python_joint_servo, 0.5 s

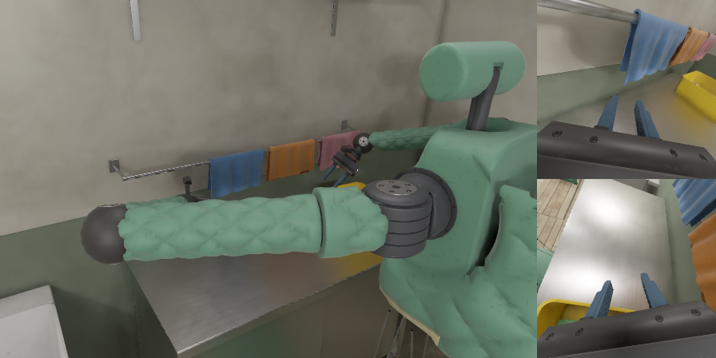R joints 78 72 -90 112 110 -45 -80, 738 -319 274, 22 64 -74, 91 15 39, 49. L joints 88 57 -110 103 43 2 39, 887 207 278, 61 -71 -34, -76 -65 0, 30. Torso joints 920. Base. Camera -270 881 948, 70 -59 -40, -64 -77 3
right.servo_j([1.354, 1.255, -1.567, 1.956, 1.916, -0.792, -1.392])
right.gripper.move(0.049)
left.servo_j([1.529, 0.994, -1.912, 1.803, 0.754, 0.029, 0.674])
left.gripper.move(0.030)
torso.move(0.920)
base.move(0.000, 0.000, 0.000)

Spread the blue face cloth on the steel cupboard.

right.servo_j([1.323, 1.224, -1.568, 1.984, 1.843, -0.517, -1.027])
right.gripper.move(0.044)
